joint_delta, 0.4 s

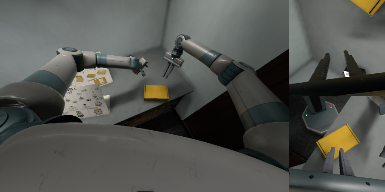R joints 66 16 -77 63 91 -90 -104, 629 -59 238, -36 22 -91, 53 85 0, 14. L joints 65 30 -100 85 30 -43 -45, 743 120 162, 58 -20 -79, -58 58 -57, 44. Torso joints 930. Base. Camera 120 13 874, 44 8 -90, 18 -98 0

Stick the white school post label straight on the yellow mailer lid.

R500498501492502499496500 L317453718423061339930500 B500500500
